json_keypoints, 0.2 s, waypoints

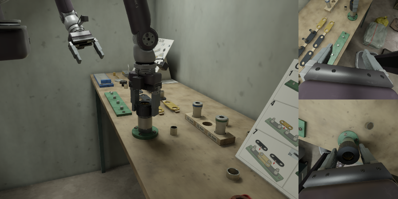R 407 -330 88, 0 0 -100, 27 -96 -1, 68. L 403 32 219, 7 -68 -73, -99 1 -10, 94. Base. Camera -12 -846 347, 61 72 -32, 76 -65 0
{"right": {"points": [407.5, -330.3, 208.4, 395.1, -287.6, 88.7, 419.1, -371.9, 88.2]}, "left": {"points": [394.0, 113.3, 306.8, 345.8, 32.6, 212.9, 459.2, 31.6, 224.8]}, "base": [0.0, 0.0, 0.000]}

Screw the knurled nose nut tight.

{"right": {"points": [407.5, -330.3, 207.7, 377.0, -297.9, 88.0, 436.7, -362.1, 87.5]}, "left": {"points": [394.0, 113.5, 306.7, 345.9, 32.7, 212.9, 459.3, 31.7, 224.8]}, "base": [0.0, 0.2, 0.000]}
